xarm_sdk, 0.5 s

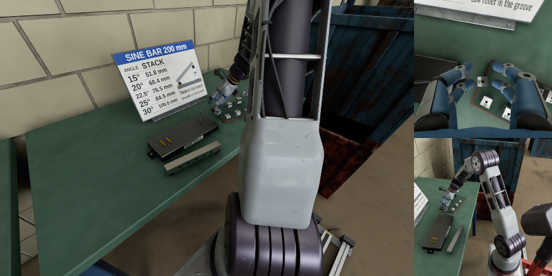R 787 -381 77, 50 11 -86, 21 -98 0, 34, tips 18 -25 147, 18 25 147, -18 25 147, -18 -25 147. Camera 285 134 480, 55 -50 -67, -67 -74 0
arm.set_servo_cartesian([786.9, -381.0, 77.4, 179.9, -31.0, 12.1])
arm.set_gripper_position(229)
arm.move_thumb(18.4, -25.1, 146.6)
arm.move_index(18.4, 24.9, 146.6)
arm.move_middle(-18.4, 24.9, 146.6)
arm.move_ring(-18.4, -24.9, 146.6)

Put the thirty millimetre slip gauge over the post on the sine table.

arm.set_servo_cartesian([787.4, -381.4, 44.6, 179.8, -31.0, 12.5])
arm.set_gripper_position(231)
arm.move_thumb(18.4, -25.3, 146.7)
arm.move_index(18.4, 25.3, 147.0)
arm.move_middle(-18.4, 25.3, 147.0)
arm.move_ring(-18.4, -25.3, 147.0)
